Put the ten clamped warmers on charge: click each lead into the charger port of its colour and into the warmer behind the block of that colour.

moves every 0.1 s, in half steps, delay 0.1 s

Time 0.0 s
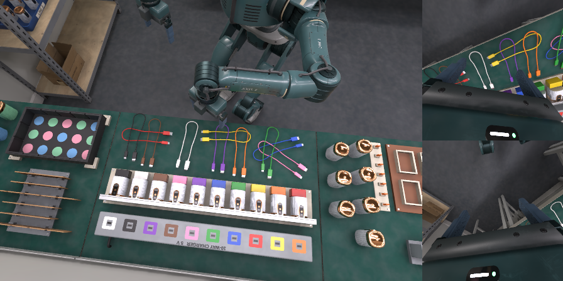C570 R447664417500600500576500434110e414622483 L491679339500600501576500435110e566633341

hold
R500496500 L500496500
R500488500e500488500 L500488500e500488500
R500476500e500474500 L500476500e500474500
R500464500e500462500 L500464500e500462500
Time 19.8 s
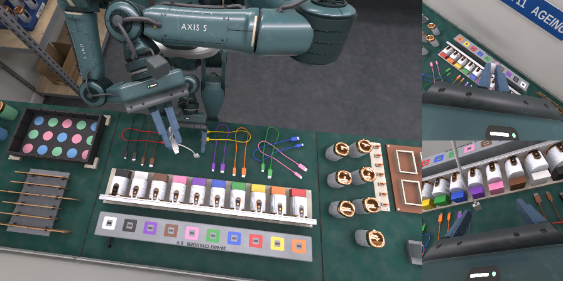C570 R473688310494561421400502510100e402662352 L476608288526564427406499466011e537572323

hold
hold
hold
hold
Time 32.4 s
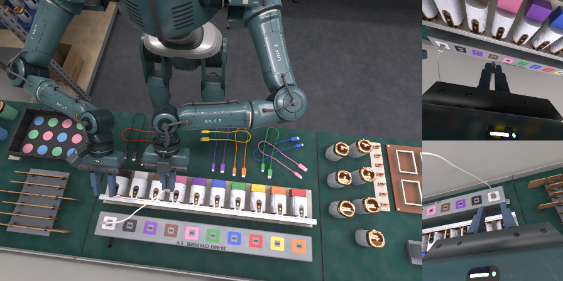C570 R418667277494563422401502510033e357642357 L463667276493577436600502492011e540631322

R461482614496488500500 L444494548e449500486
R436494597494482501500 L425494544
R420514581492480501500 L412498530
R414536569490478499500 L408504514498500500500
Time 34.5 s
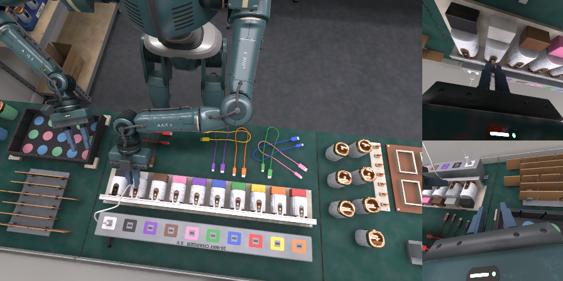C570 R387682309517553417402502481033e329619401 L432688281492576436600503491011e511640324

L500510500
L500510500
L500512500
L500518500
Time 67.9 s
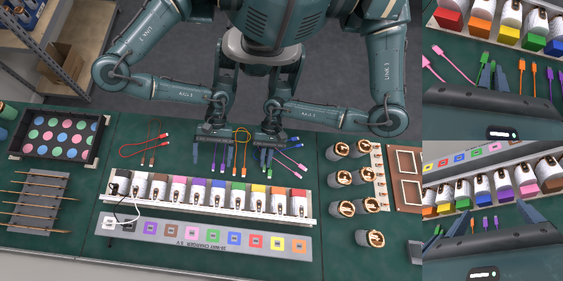C570 R495688299494561421401502510100e433620338 L541703302492565424400498509011e612639317

R502494514 L506402497500494500500
R502494514 L513390495500492500500e508446479
R504494517 L517382494500490498500e508444479
R504494517 L519378492500488500500e510446483
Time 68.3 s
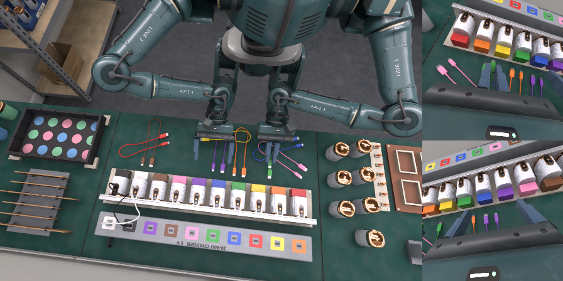C570 R496687302494561421400502510100e433620338 L544682301495565424400498505011e615629312

R504494515 L519378494500488500500
R504492515 L517378494500490500500e502432484
R504492515 L519380492500488500500e498398482
R504494517e500500498 L519378492498488500500e498360486
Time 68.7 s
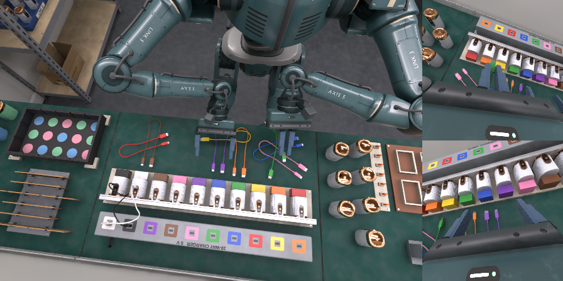C570 R497685305494561421400502510100e433621338 L548656299500566425400498498011e616613309

R504494517 L519378492500488500500e500342502
R506494515500498500500 L519378494500488500500e508340521
R506492515 L519382492500488500500e516350538
R504492517 L517388492502490500500e518366552
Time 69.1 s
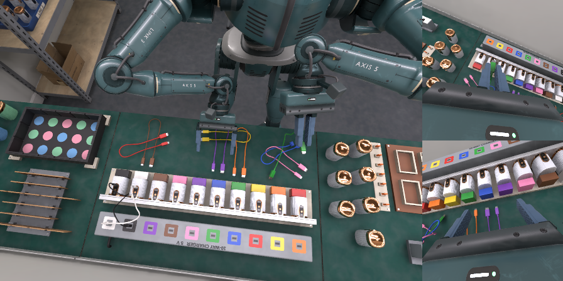C570 R498684309494561421400502509100e434621338 L552630298507565424401498489011e617580313

R504492517 L511404489502490500500e516388556
R504494515 L508422485500490500500e508416549
R506494515 L504444480500490500500e503452530
R507494513 L503468478500490500500
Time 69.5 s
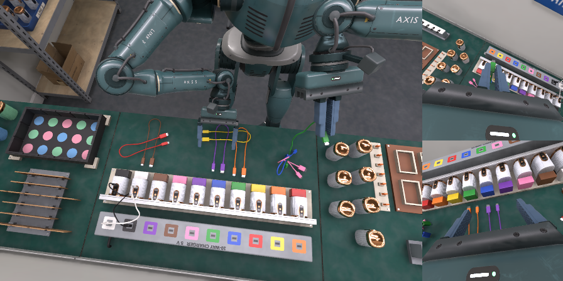C570 R499682312494561421400502509100e434622337 L554611295513565425402499482011e620562322

R525498509 L503488478500490500500
R554504502 L504498480500492500500e494492503
R583510495 L505500478500492500500e493486507
R606514492 L505498478498492500500e491486507
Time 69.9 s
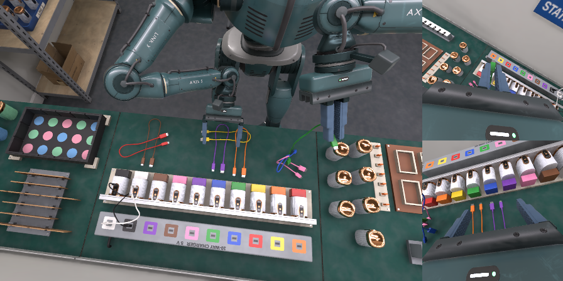C570 R507682313494561421400502509100e445628332 L554608290518566427403499476011e619560323

R616516489 L502500480498492500500e490490503
R618516487 L502500480500492502500
R616516489 L502500484500492502500
R616516489 L501500488500494500500
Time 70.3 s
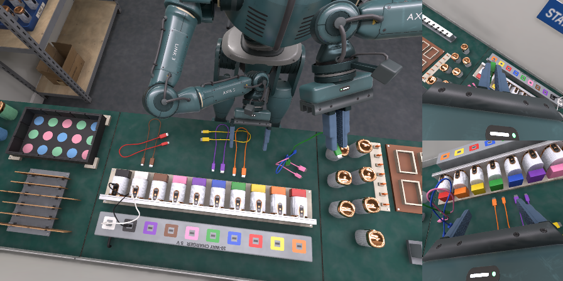C570 R531686311494561421400501509100e470637326 L555608286522565428405498470011e617559323

R600514489 L501500494
R573510492 L500500498500498500500
R543506497
R518502498
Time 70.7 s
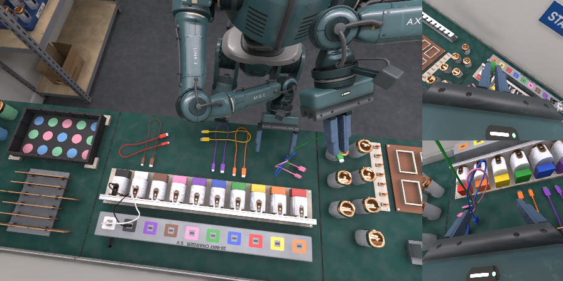C570 R550688309494562421400501509100e485640327 L555608285524565428406498467011e616559323

hold
hold
R498500500
hold
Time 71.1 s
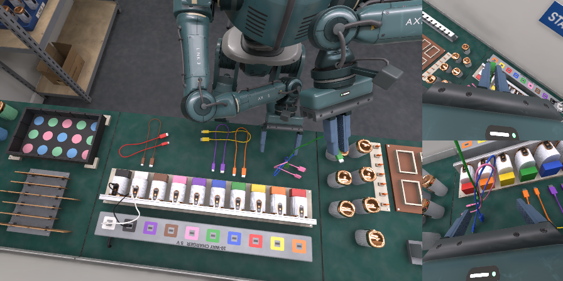C570 R551688309494562422400502509100e485640327 L555608285524565428406498467011e616559323

hold
hold
hold
hold
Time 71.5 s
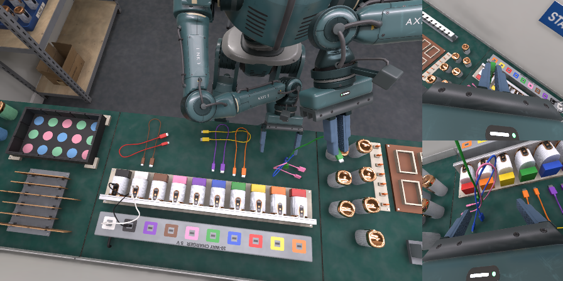C570 R551688309494562421400502509100e485640327 L555608285524565428406498467011e616559323

hold
hold
hold
hold
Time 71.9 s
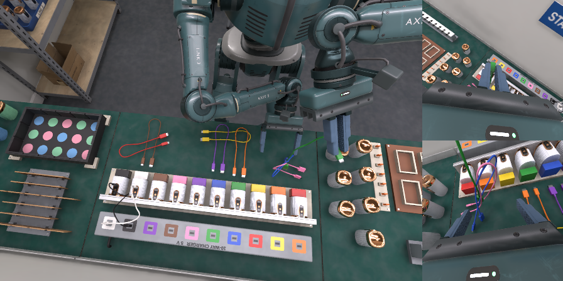C570 R551688309494562421400502509100e485640327 L555608285524565428406498467011e616559323

hold
hold
hold
hold
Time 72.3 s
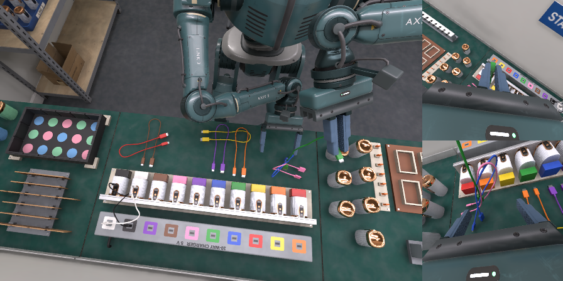C570 R551688309494562421400502509100e485640327 L555608285524565428406498467011e616559323

hold
hold
hold
hold
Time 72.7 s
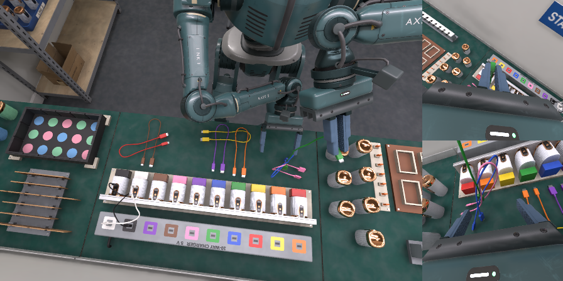C570 R551688309494562421400502509100e485640327 L555608285524565428406498467011e616559323

hold
hold
hold
hold
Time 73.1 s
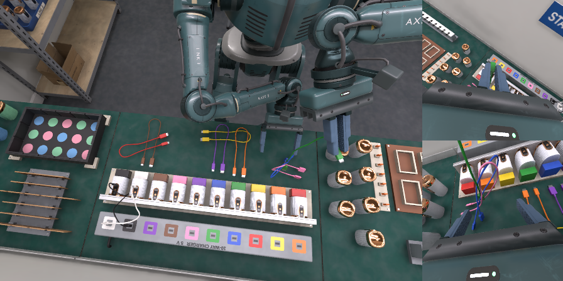C570 R551688309494562421400502509100e485640327 L555608285524565428406498467011e616559323

hold
hold
hold
hold
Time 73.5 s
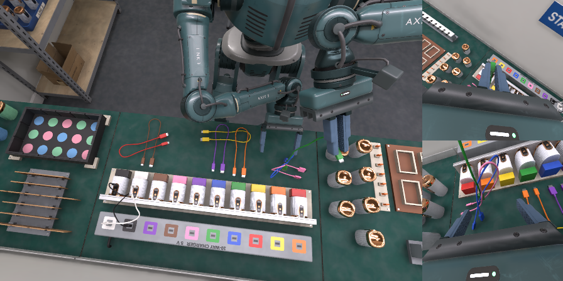C570 R551688309494562421400502509100e485640327 L555608285524565428406498467011e616559323

hold
hold
hold
hold
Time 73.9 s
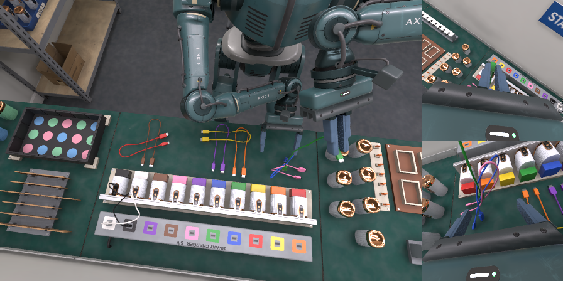C570 R551688309494562421400502509100e485640327 L555608285524565428406498467011e616559323

hold
hold
hold
hold
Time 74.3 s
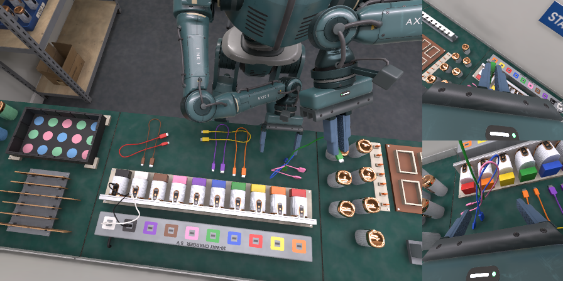C570 R551688309494562421400502509100e485640327 L555608285524565428406498467011e616559323

hold
hold
hold
L504498502500488500500
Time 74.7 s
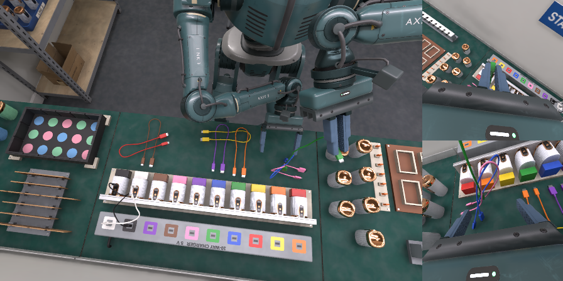C570 R551688309494562421400502509100e485640327 L555608285524565428406498467011e616559323

L509498507500476500500e473478509
L515496514500460500500e453454525
L520494520500446500500e437440537
L519492526500440500500e428440544
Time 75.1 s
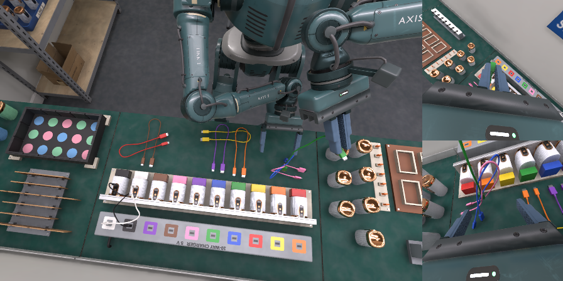C570 R551689309494562421400502509100e485640327 L557608287539566435415498448011e607551327

L517492528500440500500e426448548
L515494530500440500500e433464537
L512494532500440502500e448486516
L510494531500440502500e452494511
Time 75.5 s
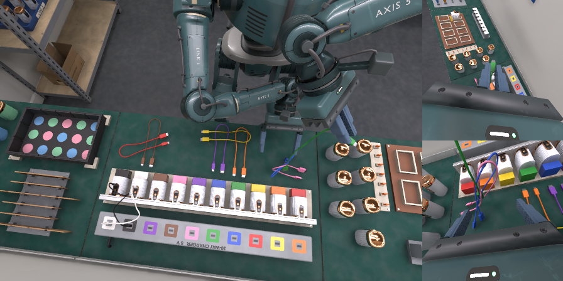C570 R551688309494562421400502509100e485640327 L561607293563565458446499416011e593543334

L508496533500440500500e452496513
L504494535500440500500e459502507
L500496534500444500500e472508497
L499496528500454500500e483508492
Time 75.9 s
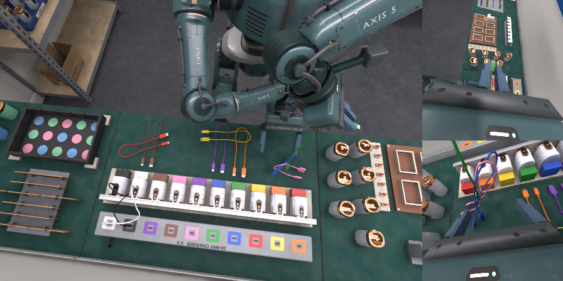C570 R551689309494562421400502509100e485641327 L562605300575565490487499401011e585543336

L498498520500468500500e489506495
L499500510500484500500
hold
L500500500
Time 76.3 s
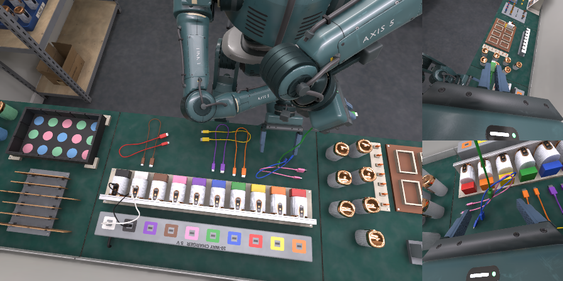C570 R551689309494562421400502509100e485641327 L562605304576565505507499400011e584544335

hold
hold
hold
hold
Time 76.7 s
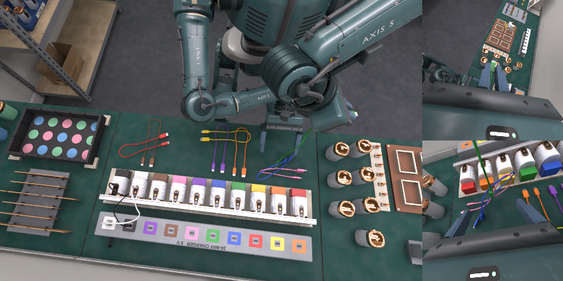C570 R551688309494562421400502509100e485641327 L562605304576565505507499400011e584544335

hold
hold
hold
hold
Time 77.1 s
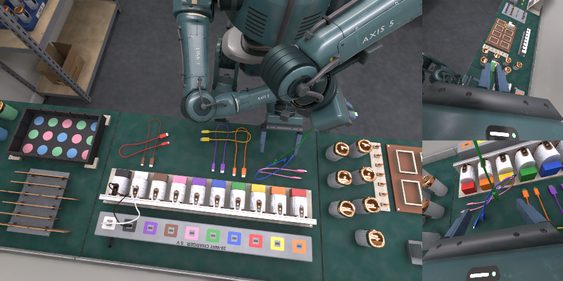C570 R551688309494562421400502509100e485641327 L562605304576565504507499400011e584544335

hold
hold
hold
hold
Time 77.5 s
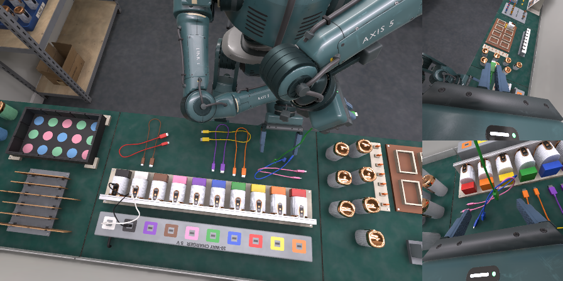C570 R551688309494562421400502509100e485641327 L562605304576565504507499400011e584544335

R494500501 L496500496500508500500
R488500503 L493500491500518500500
R479498504 L488500484500532500500
R473496505 L482500478500544500500
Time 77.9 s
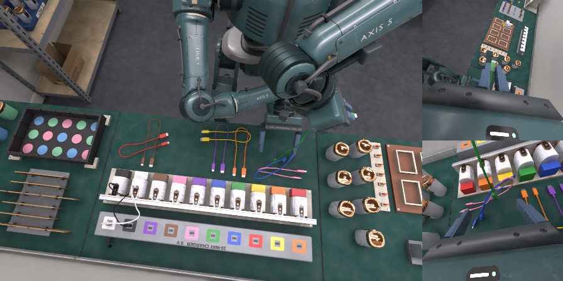C570 R549688309494562421400502509100e483640327 L561605302576565498498499400011e584544335

R469496505 L477500473500550500500e501492510
R469496507 L473500473500552500500e503490512
R469496507 L471500474500554500500e509490509
R469496507 L471500474500554500500e513492506
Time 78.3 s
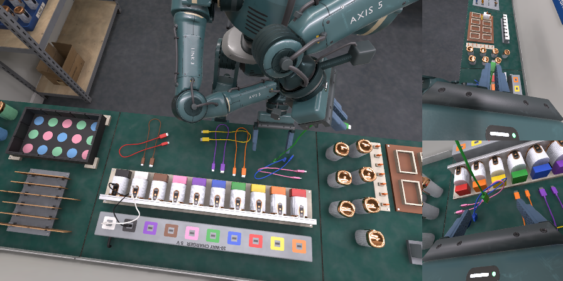C570 R543687310494562421400502509100e477639326 L556605297570565471462499408011e585542337

R469498505 L469500476500552500500
R471496505 L464500478500552500500
R477496503 L462500480498554500500
R484498502 L462500482498552500500
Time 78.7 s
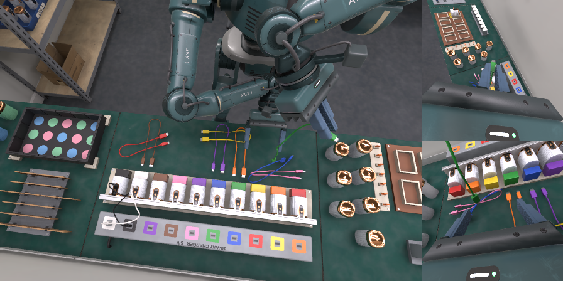C570 R537687311494562421400502509100e472638327 L549605292553565446429499429011e589541337

R492500501 L462500484500552500500e524496503
L461502485500548500500
L471500489500538500500
L481500494500526500500
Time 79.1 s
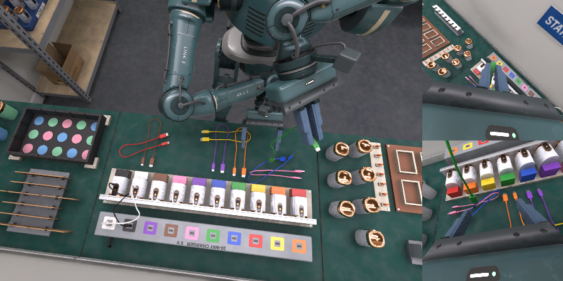C570 R535687312494562421400502509100e471638327 L540605289530565430409498459011e594541337

L490500497
L496502500500504500500
hold
hold
